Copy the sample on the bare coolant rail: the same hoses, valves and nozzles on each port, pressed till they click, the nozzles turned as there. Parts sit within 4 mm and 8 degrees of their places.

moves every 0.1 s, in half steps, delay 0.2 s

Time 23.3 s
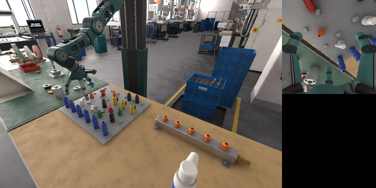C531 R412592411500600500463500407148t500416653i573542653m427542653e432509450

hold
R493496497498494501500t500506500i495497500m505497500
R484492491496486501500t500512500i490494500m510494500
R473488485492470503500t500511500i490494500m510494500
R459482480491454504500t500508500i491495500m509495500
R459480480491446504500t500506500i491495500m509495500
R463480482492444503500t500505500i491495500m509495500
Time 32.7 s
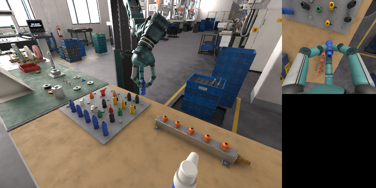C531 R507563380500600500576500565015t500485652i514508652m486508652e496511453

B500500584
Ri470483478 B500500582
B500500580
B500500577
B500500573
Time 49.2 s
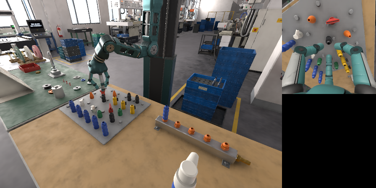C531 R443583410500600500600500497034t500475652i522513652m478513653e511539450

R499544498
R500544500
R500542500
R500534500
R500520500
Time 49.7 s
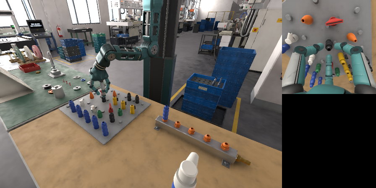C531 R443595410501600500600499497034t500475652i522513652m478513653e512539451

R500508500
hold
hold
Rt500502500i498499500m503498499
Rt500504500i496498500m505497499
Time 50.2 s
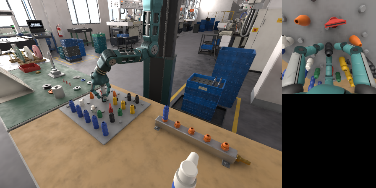C531 R443599410500600500600500497034t500475652i522513652m478513653e512539451

Rm505497500
Rt500504500i496498500m504498500
Rt500504500i496498500m504498500
Rt500504500i496498500m504498500
Rt500504500i496498500m504498500
Rt500499500i498499500m499500500
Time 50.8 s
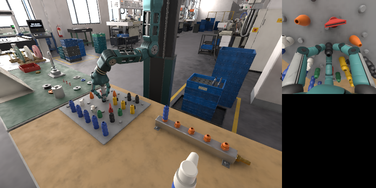C531 R443599410500600500600500497021t500481652i517510652m484509652e512539451

Rt500509496i488493494m512493493
Rt500519490i477487485m524486484
Rt500520489i476486483m525485483
Rt500517491i479488486m522487486
hold
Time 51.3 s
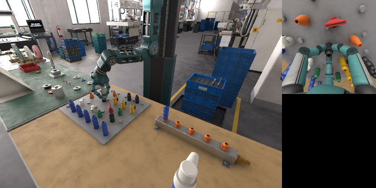C531 R443599410500600500600500497016t500483652i514508652m486508652e512539451

hold
R501478497
R505456489
R514444461500498500500
R527444430500496500500t500518490i478487485m523486484
R535454410500494500500
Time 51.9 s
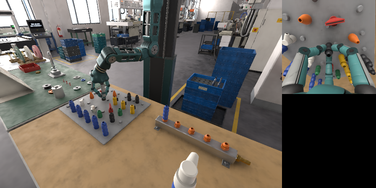C531 R443593408500600500600500497016t500483652i514508652m486508652e511539450

R541464404500494500500t500521488i475485482m526484481
R544472402500494500500t500523486i472484479m529483478
R548476404499494498500t500522487i473485480m527484480
R553480408501494497500t500517491i479488486m522487486
R558480409499494498500t500518490i478487485m523486484
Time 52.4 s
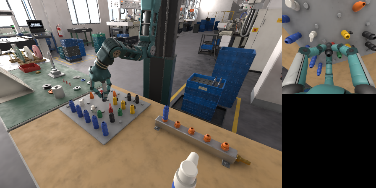C531 R454583384499600500600501502015t500484651i514508651m486508652e505538438

R566480413499494498500t500517491i479488486m522487486
R572482421499492498500
R580480430499492498500
R588480441500494500500t500519489i476486483m525485483
R595480451500494500500t500517491i479488486m522487486
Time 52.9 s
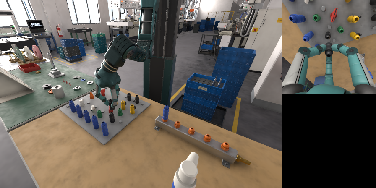C531 R469578363500600500600500508016t500483651i514508652m486508652e505535426

R599480461499492498500
R604482472499492498500
R607482482501494497500t500518490i478487485m523486484
R608484491501494497500t500521488i475485482m526484481
R609488495502492499500t500523487i472484480m528483479
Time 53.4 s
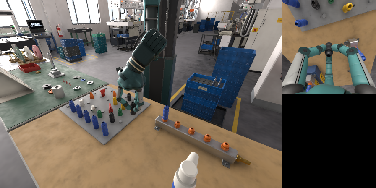C531 R498572350499600500599501515016t500483651i514508652m486508652e514532416

R608496501500494500500t500524486i471483478m530482477
R608504505499494498500t500522488i474485481m527483480
R606522509501494497500t500517491i479488486m521486486
R593536508502494499500t500518490i478487485m523486485
R565546506t500521489i475485483m526484482
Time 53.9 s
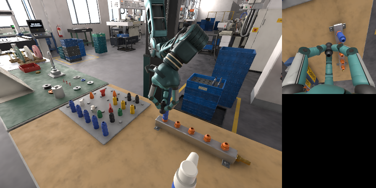C531 R527571350500600499598501521015t500484651i514508651m486508652e525530415

R534546503t500523487i472484480m528482479
R510530500t500524486i471483478m529482477
Rt500522487i474485480m527483480
R498500501t500517491i480488486m521486486
Ri480488487m521486486
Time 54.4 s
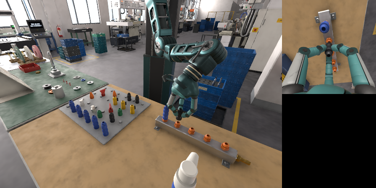C531 R539581351499600500597501523015t500484651i514508651m486508652e529530415

R501502502m521486486
R500514500m521486486
R500524500m521486486
R498526501501500502500m521486486
R498522501m521486486
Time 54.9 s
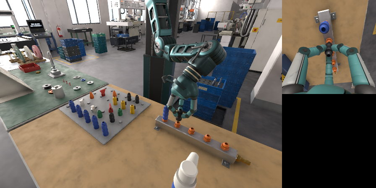C531 R539582351500600500597500523016t500483651i514508651m486508652e529530415

R500516500m521486486
R500514500m521486486
R500512500m521486486
R498512501m521486486
R498512501m521486486
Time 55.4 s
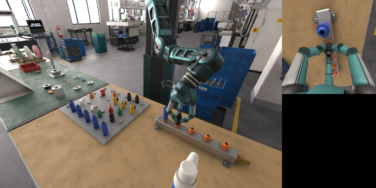C531 R539588351499600501597501523016t500483651i514508651m486508652e529530415

R498514501t500520489i476486484m524484483
R498514501t500522487i474485481m526482480
Rt500524485i471483478m529481477
Rt500524486m529481478
Rm529481478
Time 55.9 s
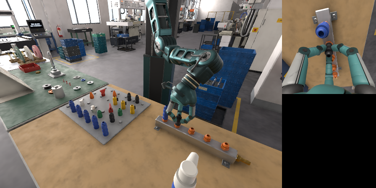C531 R539589351499600500597501523015t500484651i514508651m486508651e529530415

R501502497500500500500m529481478
Rm529481478
Rm529481478
Rm529481478
R500500500m529481478
Rm529481478
Rm529481478
Rm529481478
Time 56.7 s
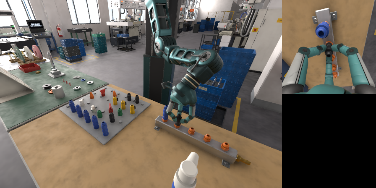C531 R539589351499600500597501523015t500484651i514508651m486508651e529530415

R500500500m529481478
Rm529481478
Rm529481478
Rm529481478
Rm529481478
Rt500514493i483490490m517488489
Rt500501499i498499499m502499499
Rt500499500i501500500m499500500
Rt500499500i501501500m499501500
Rt500499500i501501500m499501500
Rt500498500i502501500m498501500
Rt500494500i505503500m494503500
Rt500494500i505503500
Rt500497500
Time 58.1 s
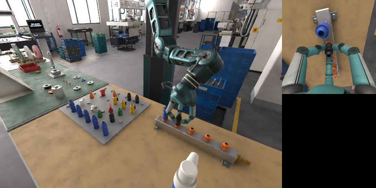C531 R539589351499600500597501523023t500480652i517510652m483510652e529530415

Rt500499501i502501501
R500490500
R497468499502500499500
R486446497
R463432492500502500500
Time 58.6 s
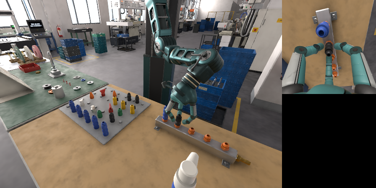C531 R539586351500600500597500523033t500475653i522513653m478513652e529530415

R437436485
R413458480500504500500
R399482480500506500500
R393498482501506502500
R393506486501506502500
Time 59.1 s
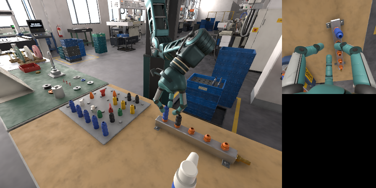C531 R524573348500600500598500520033t500475653i522513653m478513652e524530414

R393512489500506500500
R393516496498506501500
R395516502498506501500
R394516508498506501500
R393516513498506501500
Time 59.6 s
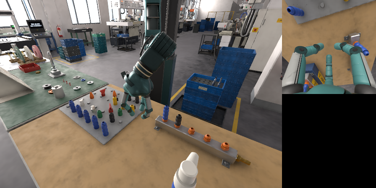C531 R492576345500600501599500514033t500475653i522513653m478513652e511530413

R394516519498506501500
R398516524498506501500
R398516529498506501500
R399516533501506502500
R408514532501506502500
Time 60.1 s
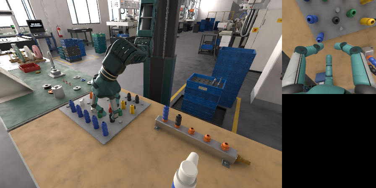C531 R464580351501600500600499509033t500475653i522513653m478513652e501531415

R428510526
R454506517498502501500
R480504506
hold
hold
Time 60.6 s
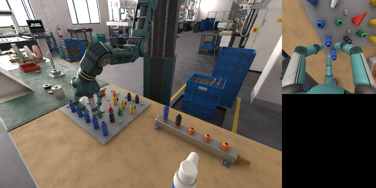C531 R448583357501600500600499506033t500475653i522513653m478513652e495530416

hold
R502518499
R502538499
R501546502
R500540500
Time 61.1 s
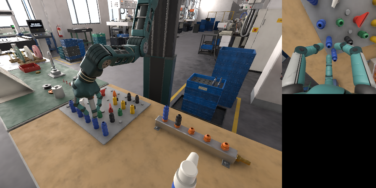C531 R448587356500600500600500506033t500475653i522513653m478513652e495530417

R500530500
R500520500
hold
hold
R500500500
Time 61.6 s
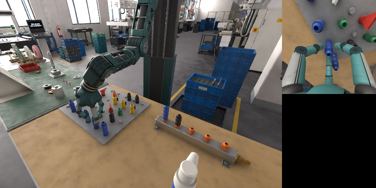C531 R448594356500600500600500506033t500475653i522513653m478513652e495530416

Rt500506500i495497500m503498501
hold
Rt500506500i495497500m504498500
Rt500506500i495497500m505497500
Rt500506500i495497500m505497500
Rt500500499i499500500m505497500
